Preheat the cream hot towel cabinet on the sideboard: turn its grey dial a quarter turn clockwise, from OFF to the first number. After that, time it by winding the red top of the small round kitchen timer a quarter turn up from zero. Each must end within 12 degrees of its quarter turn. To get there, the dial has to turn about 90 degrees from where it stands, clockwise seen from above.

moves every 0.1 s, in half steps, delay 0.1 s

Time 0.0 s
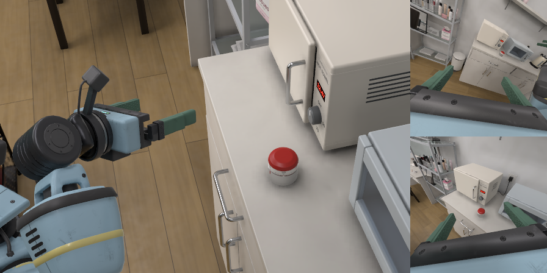C547 R473674428563538568578470445110e458697332 L313698525594532514521480404110e241754506

hold
R504502502496500498500
R512508505492500496496
R529516512483498491500
R545526519471498486496
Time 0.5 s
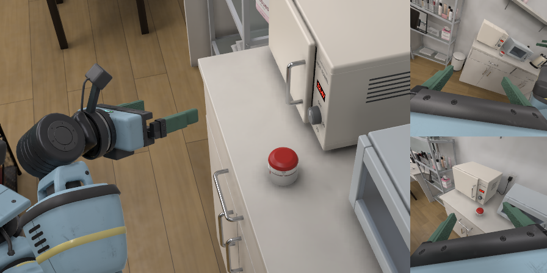C547 R475675429564540566577466446106e458697332 L313698525594532514521480404110e241754506

R558534525463498480500
R566540526458496474495
R568542526456496470500
R564544524456498468496
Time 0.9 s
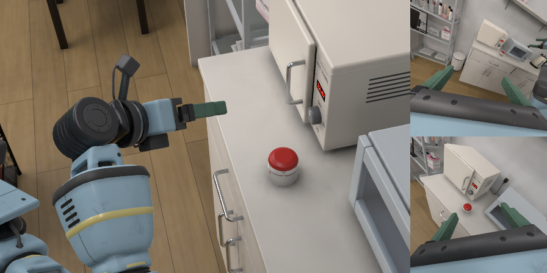C547 R488683435569546555570439463097e464695338 L313698525594532514521480404110e241754506

R562546527456498468500
R558546525458496466495
R551546523462496466500e515502521
R547544521464498466500e511490519
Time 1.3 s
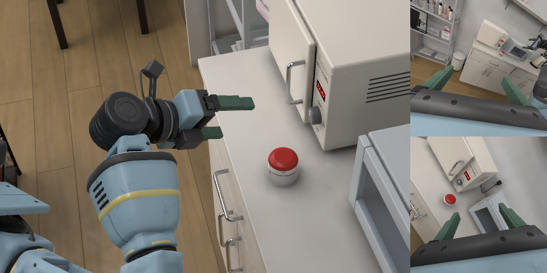C547 R502693440580543541552415489088e470696346 L313698525594532514521480404110e241754506

R543542524468500470493e505466520
R539542524470502472500e495432524
R536542526472502472500e490408537
R532542528477504475493e493404558
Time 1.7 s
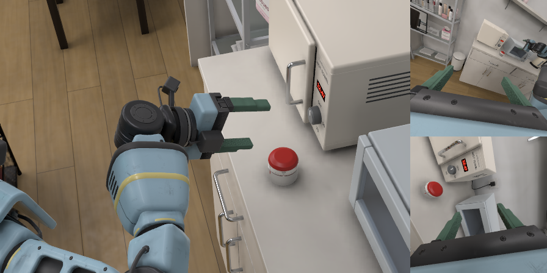C547 R511702446589532532531405511081e471688351 L313698525594532514521480404110e241754506

R530544532483506479500e501414580
R530544536487508481500e504428600
R528544540493512480492e507442620
R525544547501514482500e511470630
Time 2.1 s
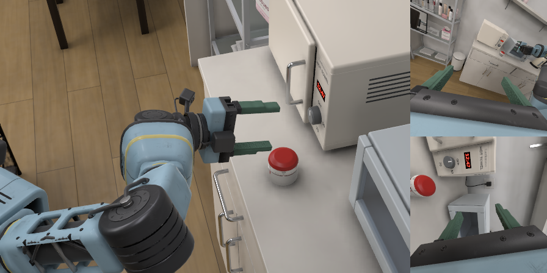C547 R518711454595520523515404522067e471669368 L313698525594532514521480404110e241754505

R525546553507516484500e518500631
R525548557515522487494
R522552565527526488500
R516556571536526492495
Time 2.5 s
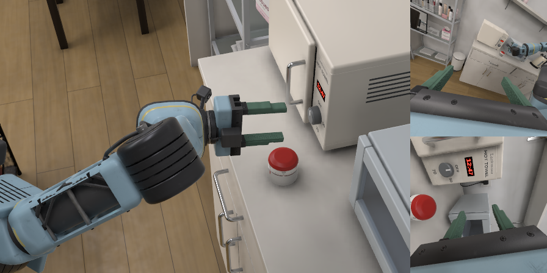C547 R523721467599507510506401511060e474668397 L313698524594532514521480404110e241754506

R512556569540528500500
R510552564540528504496
R505546554537524508500e498566568
R500536542529518508500e504562538
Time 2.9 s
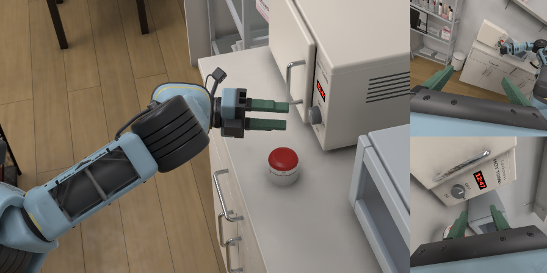C547 R526733482599508490505402480051e475682423 L313698525594532514521480404110e241754506

R501524526518512505500e505548518
R503512512510508503500e503528510
R500504504e502512502
Re502502498
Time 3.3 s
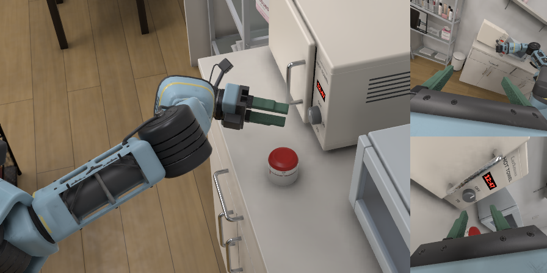C547 R526738487597514482507406467051e475693429 L313698525594532514521480404110e241754506

R500500500
hold
R504504502
R514506505
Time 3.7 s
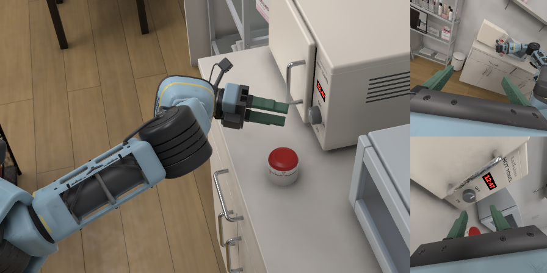C547 R526738488597514483508406467051e475693429 L313698525594532514521480404110e241754505

R529514508e502522506
R547522513e504536506
R557524515500498500500e504540506 Le498500500
R553516515e502536504
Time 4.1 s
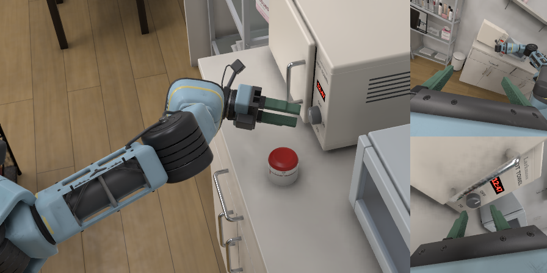C547 R534742490597514483508406467051e476698430 L313698525594532514521480404110e241754506

R543510510e502530502
R526504504e502520502
R512500501500500500464
R504498502
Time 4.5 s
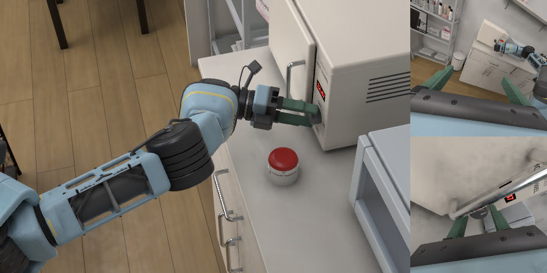C547 R541744492598514483508406467050e476704431 L313698525594532514521480404110e241754505

hold
hold
R500500500502500500500
R500500500510500501500
R500500500522500505500
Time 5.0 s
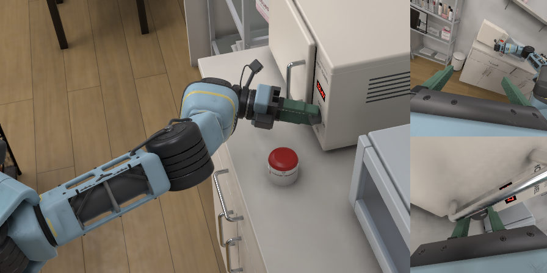C547 R542744492597515483508406466039e476704431 L313698525594532514521480404110e241754505

R500500500537500508500
R500500500547500509500
R500500500551498511500
R500500500553498511500e514484463
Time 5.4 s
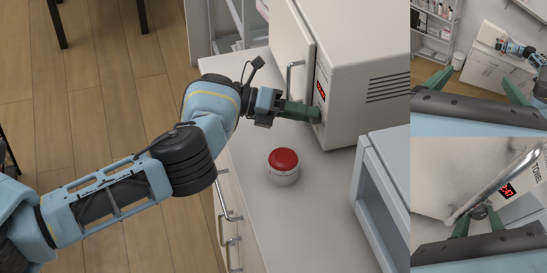C547 R542744492596524488513419443039e478703427 L313698525594532514521480404110e241754505

R500500498553500511500
R500500498553500513500
R500500498553498513500
R500500498553498513500e513492455
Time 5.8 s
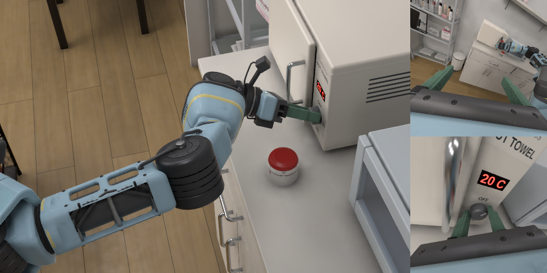C547 R542744492594535500519450416039e481701418 L313698525594532514521480404110e241754505

R500500498553498513500
R500500498553498513500e509490455 Le500500502
R500500496553498511500
R500500496551498511500
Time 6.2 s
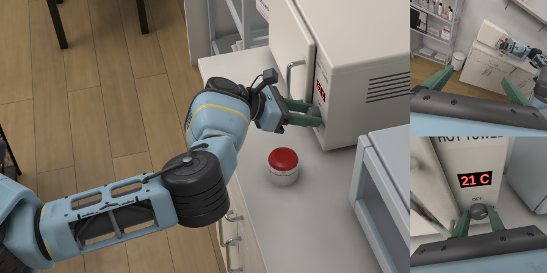C547 R542744492590540515521489403039e483700409 L313698525594532514521480404110e241754505

R502500496549498511500
R502500496543498510500
R502500496530498506500
R502502496518498503500e503500480
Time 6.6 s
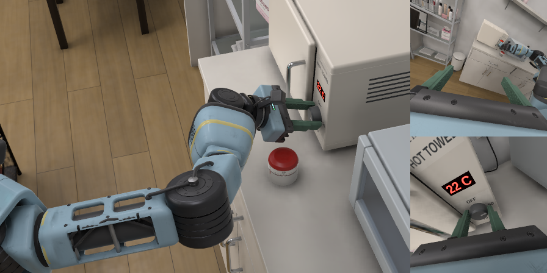C547 R541744493587539530520527406039e485702401 L313698525594532514521480404110e241754505

hold
hold
hold
R500500500500500500500
hold
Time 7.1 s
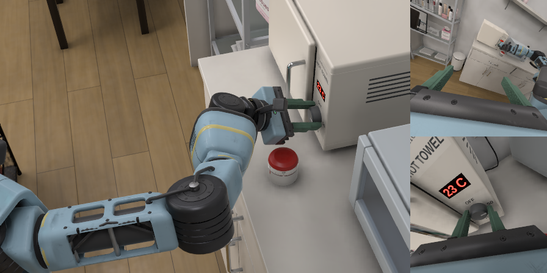C547 R541744493586538534520536409039e485702399 L313698525594532514521480404110e241754506

hold
hold
R500500498500500500511
hold
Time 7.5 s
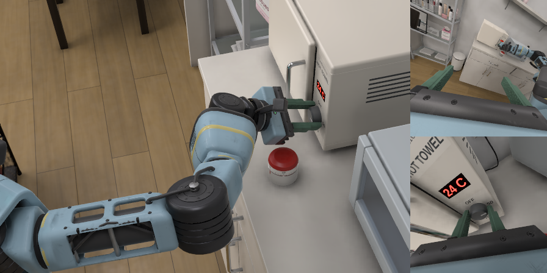C547 R541744493586538534520536409039e485702399 L313698525594532514521480404110e241754506

R500500500
hold
R498500500
R490500495498498498500
R479500491
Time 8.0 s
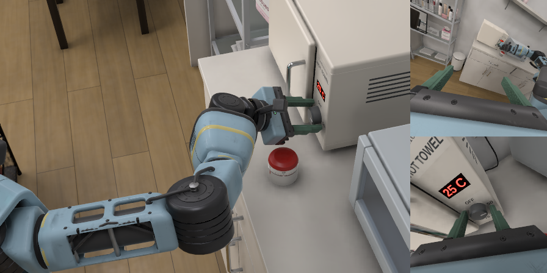C547 R541744493586538534520536409050e485702399 L313698525594532514521480404110e241754506

R463498486498496500503
R453496485494494502507
R453490479488488503500
R460484470480480503507
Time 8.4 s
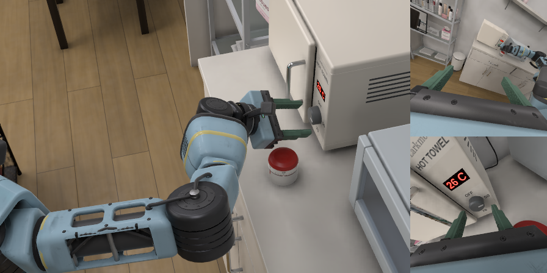C547 R534743490585539536523533409057e485702395 L313698525594532514521480404110e241754506

R472482462474472507500
R480484457471466510508
R481490451469462510500
R479496447471458510508
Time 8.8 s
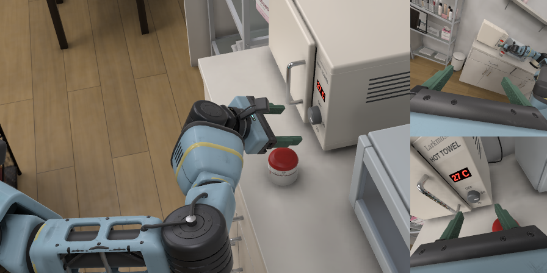C547 R527739482575550544540518410072e484699381 L313698525594532514521480404110e241754506

R477502445473458510500
R477506443475458509506
R477506447478460507500
R479506455482466507500
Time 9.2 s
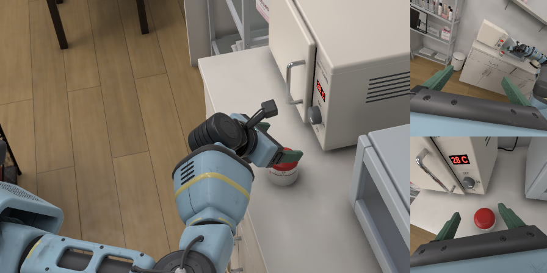C547 R522739469556564553566504425086e480704363 L313698525594532514521480404110e241754506

R486504469488476505500
R493502482494486502500
hold
R500500498500500500503
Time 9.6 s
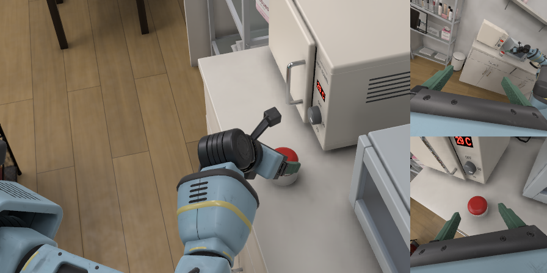C547 R519740462543570556579500439086e477708355 L313698525594532514521480404110e241754506

R500500500500500500500
hold
hold
hold
